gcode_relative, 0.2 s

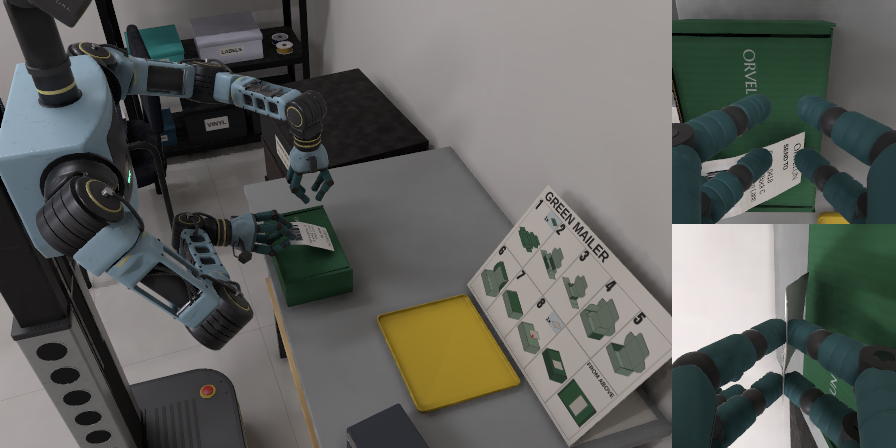R 412 15 916, 96 1 -27, -27 -1 -96, 0, tips 18 -4 131, 19 7 130, -19 5 131, -19 -7 130. L 487 100 950, 0 1 -100, 100 2 0, 14, tips 18 15 131, 19 -15 131, -19 -15 131, -19 15 131. Base. Camera 254 -968 1815, 20 72 -66, 96 -28 -2

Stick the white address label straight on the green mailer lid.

T1 G91 G1 X-1.2 Y0.2 Z-10.2 A0.0 B2.3 C0.0 S0.0
T2 G91 G1 X1.0 Y-25.4 Z-5.8 A0.0 B0.0 C0.0 S9.1
T2 M100 (index) 0.0 1.0 -0.1
T2 M100 (middle) 0.0 0.9 -0.1
T2 M100 (ring) 0.0 -0.9 0.2
